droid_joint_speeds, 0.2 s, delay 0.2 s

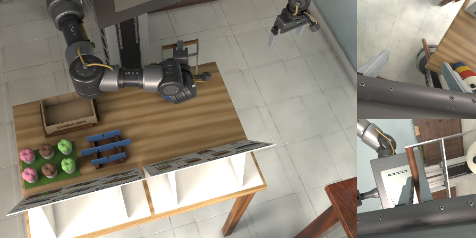R joints 91 13 -89 82 -61 77 -62, 389 22 367, -87 44 -20, 20 -5 -98, 13. L joints -38 140 32 106 -61 31 145, 496 394 331, 0 0 -100, 0 -100 0, 110. Torso joints 781. Base. Camera 1167 -431 1475, -42 25 -87, 46 89 3

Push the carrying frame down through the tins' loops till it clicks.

[-0.35, 0.01, 0.31, 0.34, 0.04, -0.33, 0.30, 1.00, -0.01, 0.00, 0.00, -0.01, 0.00, 0.00, -0.01, 0.00, 0.000, 0.000, 0.000, 0.00]
